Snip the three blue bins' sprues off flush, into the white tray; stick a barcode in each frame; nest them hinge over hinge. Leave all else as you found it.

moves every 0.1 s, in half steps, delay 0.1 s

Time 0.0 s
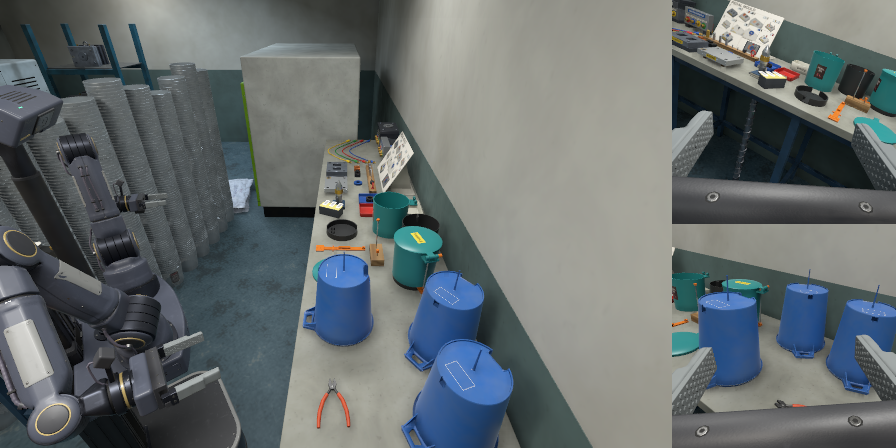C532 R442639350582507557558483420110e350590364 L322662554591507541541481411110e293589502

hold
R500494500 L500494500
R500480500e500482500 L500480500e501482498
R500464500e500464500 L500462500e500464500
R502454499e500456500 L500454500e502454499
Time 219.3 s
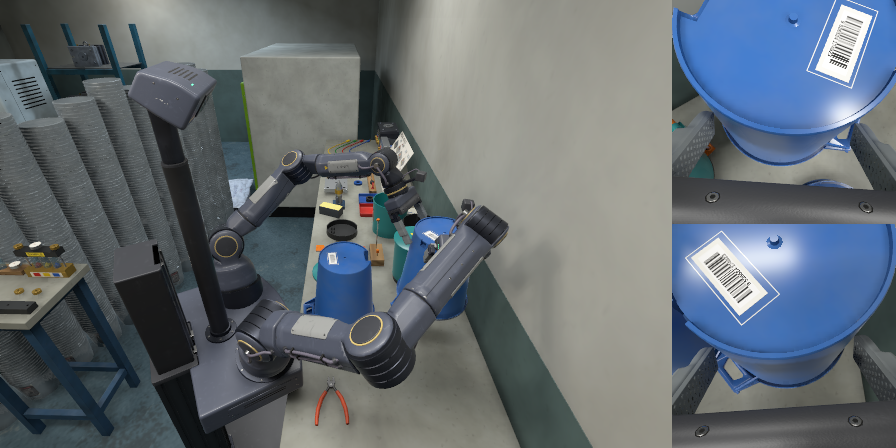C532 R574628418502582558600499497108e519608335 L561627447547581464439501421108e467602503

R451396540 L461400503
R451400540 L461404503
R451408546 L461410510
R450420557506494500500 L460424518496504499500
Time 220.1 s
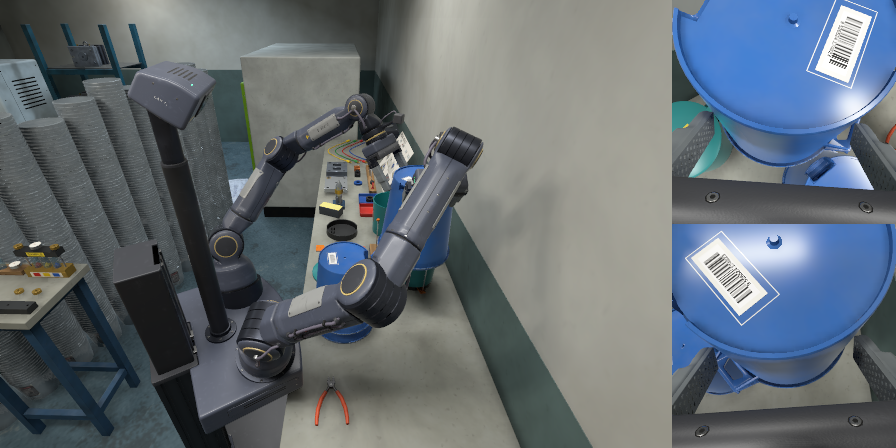C532 R558597436501582558600499500108e519596354 L545597464548581466441500419108e452592507

R442488605506486500500 L446490564498496499500e434490538
R441494603506486500500 L445496562497494497500
R440498606505484503500 L444500563497494497500
R438500606505484503500 L444502563498492499500
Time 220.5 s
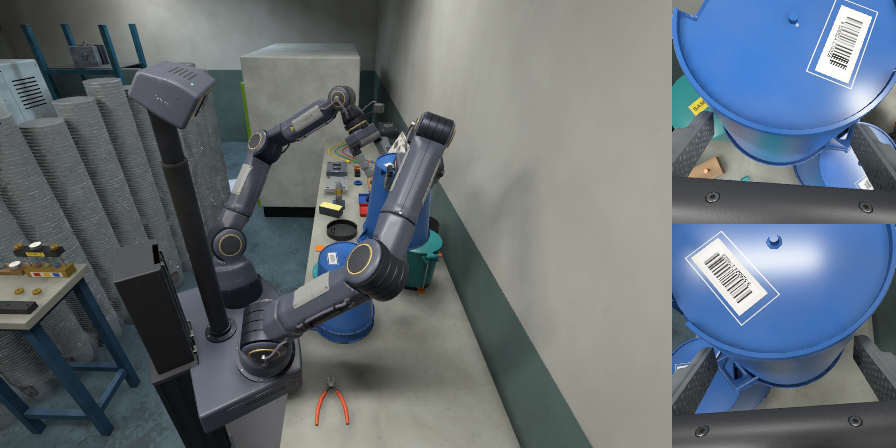C532 R549596455497581558600499507108e522595367 L533596482551581469447501415108e436590515

R438502606506482500500 L444506563498492499500
R439502602507482502500 L444506558497492497500e435508528
R444502592505484503500 L452502550497494497500e447512526
R449500580505486503500 L461502539497496497500e463514524
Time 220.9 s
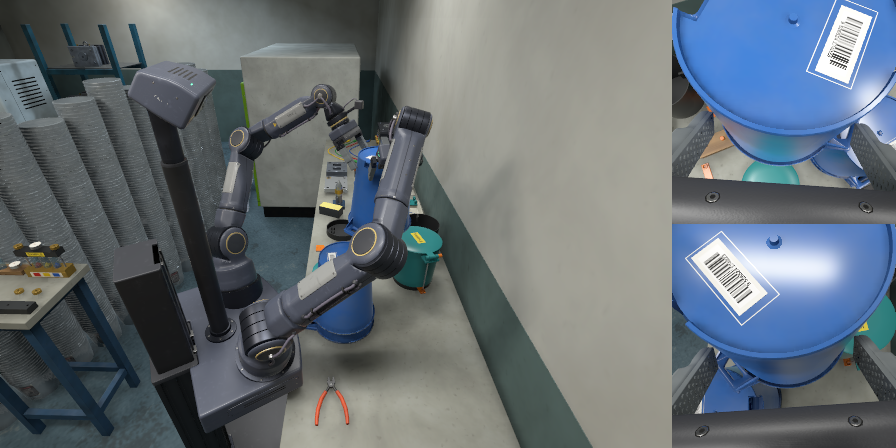C532 R540597472492581557599499516108e523596379 L522597498553581474455501411108e424590518

R462498555 L476500518e482514518
R472496533 L489498497e498514515
R480496518 L499496484
R483496513505496503500 L502496479498506499500
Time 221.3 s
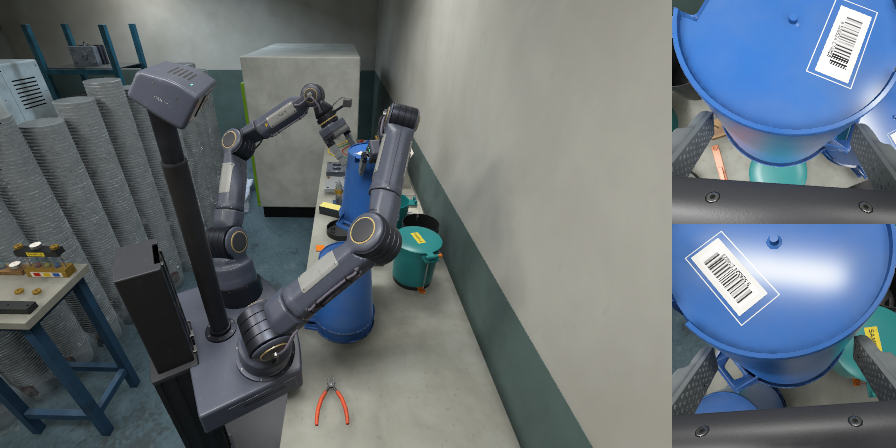C532 R535598482489582557598499520108e523597388 L516598507554581476460500408108e417592522

L504496478
L504496478
hold
B498503494
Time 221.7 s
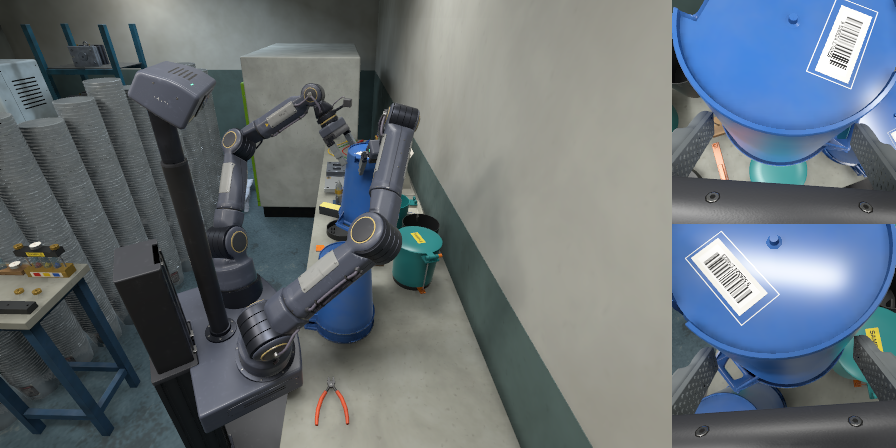C532 R535598482488582557598500521108e523597389 L516598507554581477460500408108e417592522

B494508484
B489514472
B486519462
B483524453
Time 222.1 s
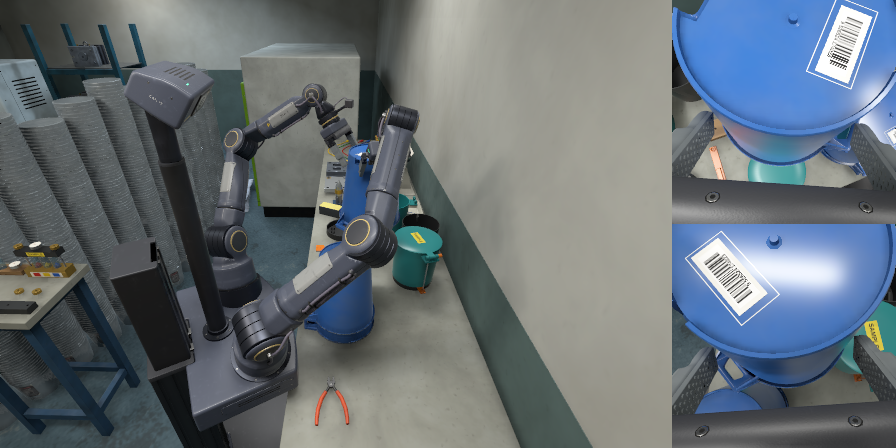C532 R534598477492582557599500515108e514597384 L517598503552581474455500411108e419592525

B480529444
B477534435
B475536430
B473539425
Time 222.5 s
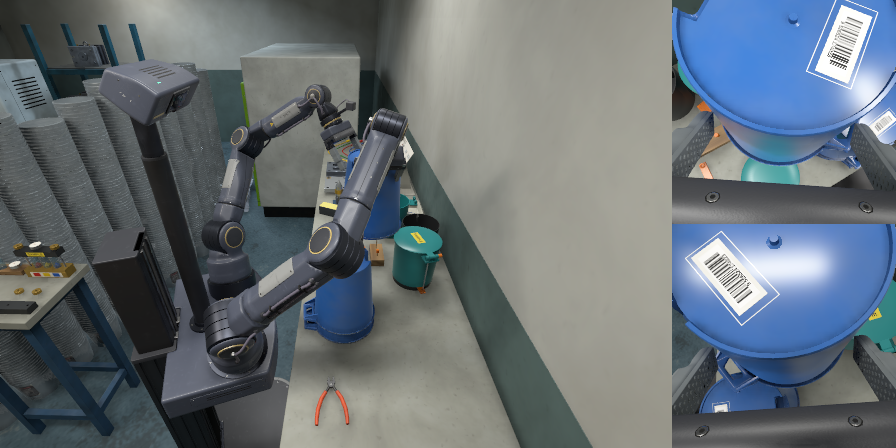C532 R530598465502582558600500497108e492597375 L517598493547581465440500420108e426592532

B473540423
B473541420
B473540422
B474538426
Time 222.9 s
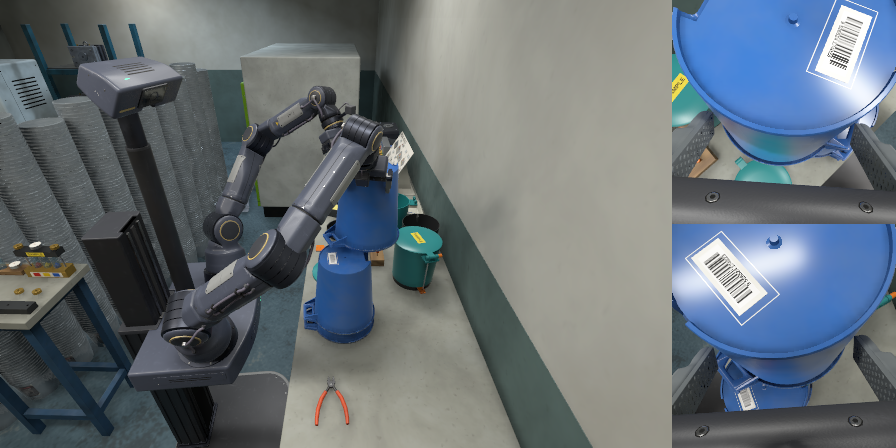C532 R520598449516582556597499474108e463597371 L514598480537581455423500437108e435592538

B475537429
B476534434
B478530440
B482525450
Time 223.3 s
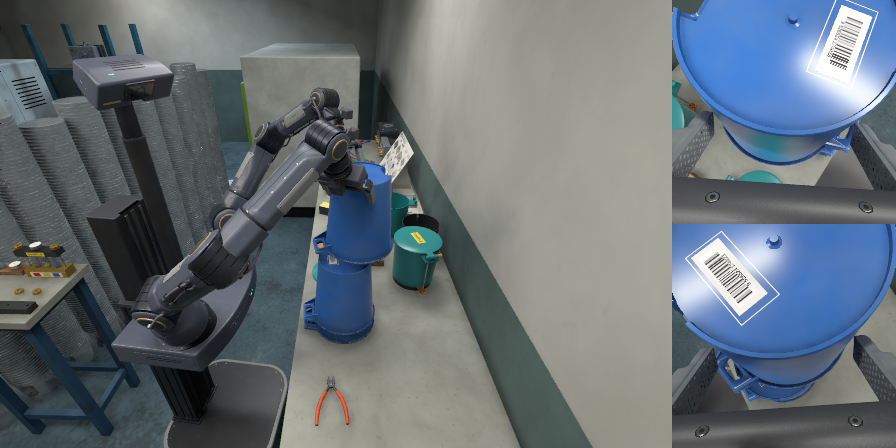C532 R511598438526582552590499456108e444597372 L511598470528581449412500452108e442592542

B486520461
B489515470
B493510480
hold
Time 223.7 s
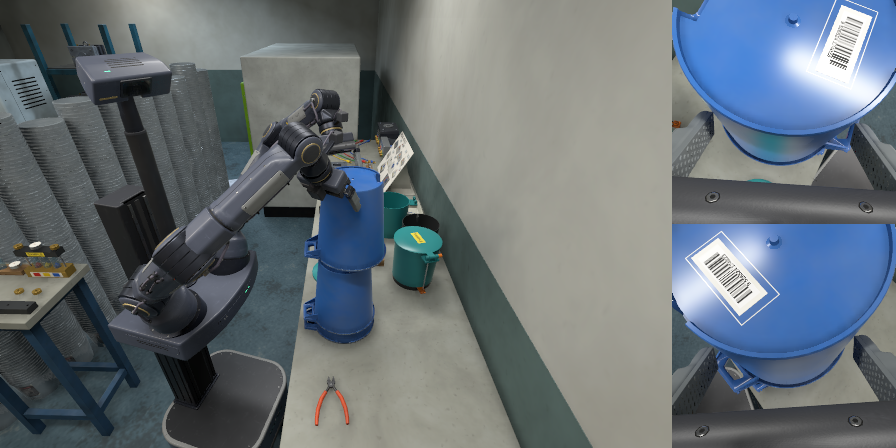C532 R503598432532582548583499445108e427597375 L507598463521581445407500464108e449592543

hold
hold
hold
hold
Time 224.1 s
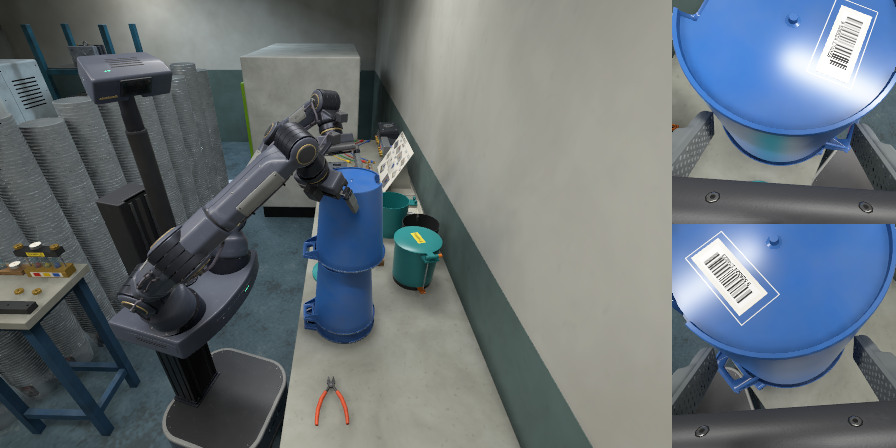C532 R502598431533582548583500444108e426597375 L507598462521581445406500465108e449592543

R492494521505496496500 L480496483496504499500
R489498520505494496500 L476498484
R485506521506492498500 L470506484496502499500
R483518522506490498500 L466520485496500499500e490508524
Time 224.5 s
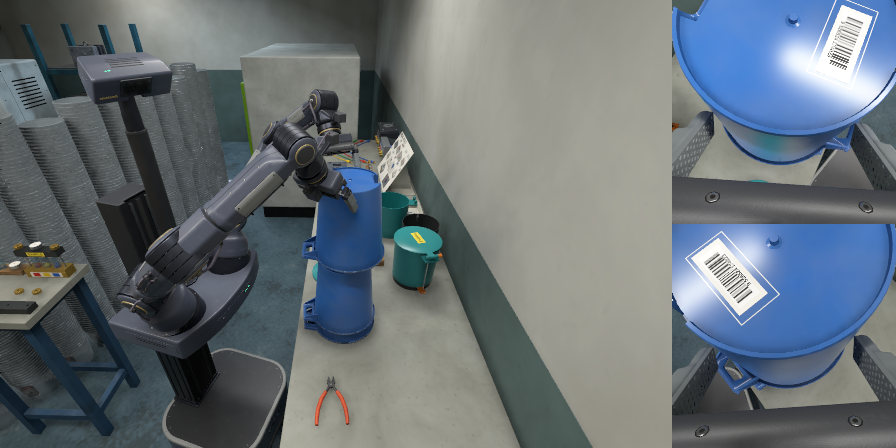C532 R501599431533581548584499445108e426597373 L505599463522581446407500464108e446591545

R483540522506490498500 L471542486496500499500e501522533
R488560522 L476562484
R494578521 L485578484
R496588520 L487588483
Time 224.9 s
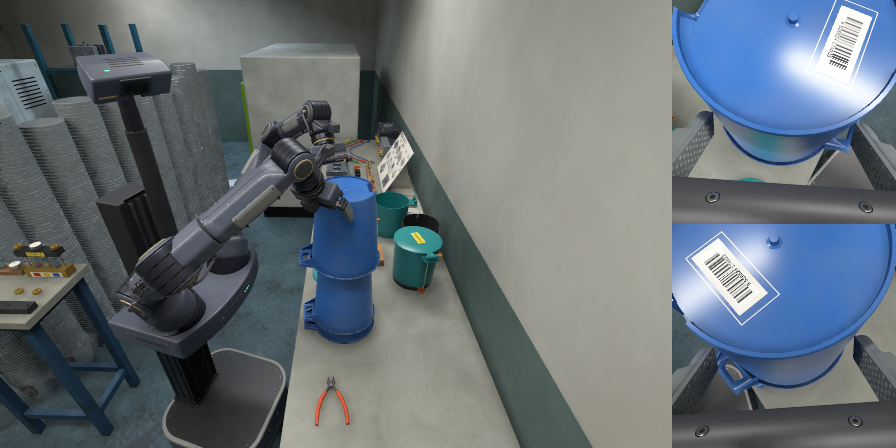C532 R499610432531581549586499448108e423601365 L502610463524581446408501460109e445595553

R496588520 L487590483496506499500
R493588519 L487592483
R493588519 L489590483
R496588520 L489590483
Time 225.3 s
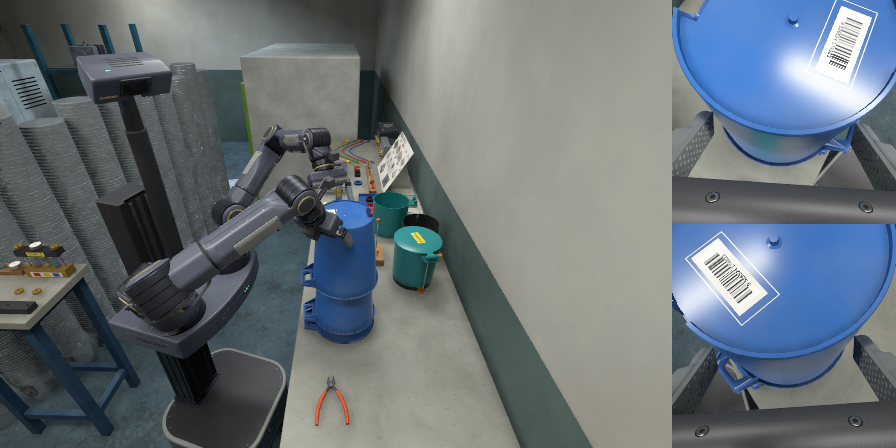C532 R500628432531581549586499448108e422606359 L502628463524581446408501460109e445599557

R496580520 L490584482
R496572520 L489574483
R496554520 L489556484
R496538520 L489540484
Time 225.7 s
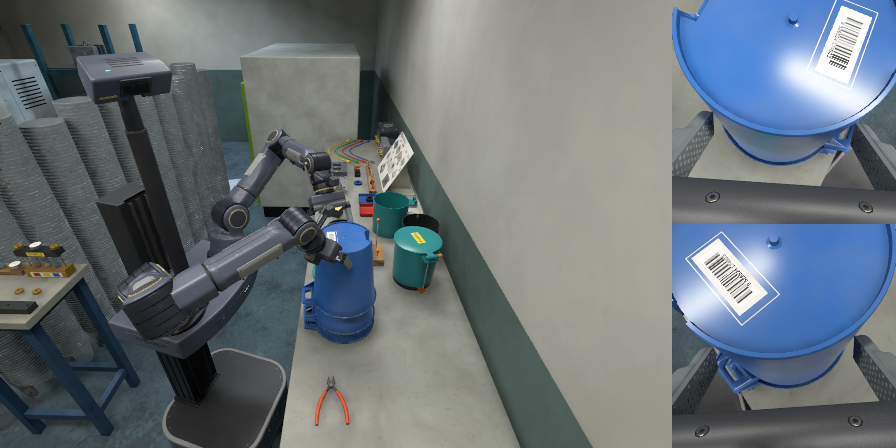C532 R500648432531581549586499448108e422613353 L502648463524581446408501460109e447605561

R496522520 L489524483
R496512520 L489516483
R496502520 L490506482
R496500520 L490500482
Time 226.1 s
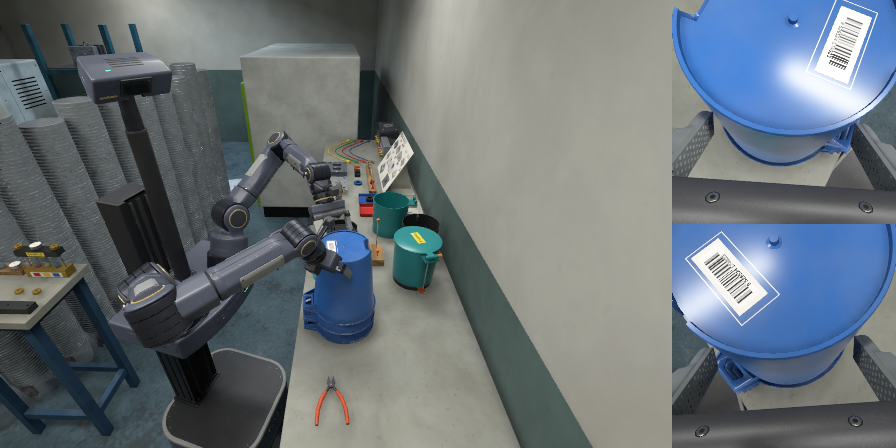C532 R500654432531581550586499448108e422615352 L502654463524581446408501460109e447606562

hold
hold
R496500514504496499510 L490500488496506501510
R496498507 L492498494
R494490495 L493490506
